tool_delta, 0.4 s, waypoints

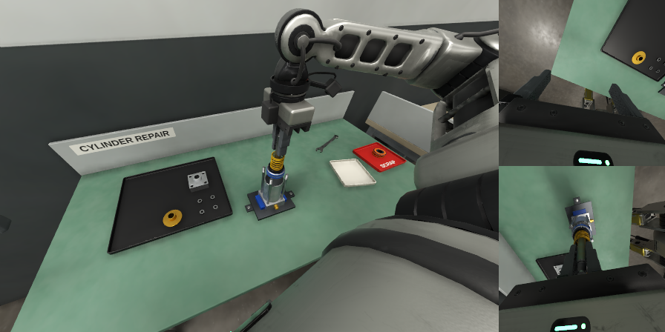R 71 247 310, 0 100 0, 35 0 -94, 15. L -409 224 77, 0 100 0, 84 0 54, 110. Base. Head -33 45. Camera 477, 0 71 71, 100 0 0

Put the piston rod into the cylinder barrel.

R500500516500500500485 L500500500 E501500
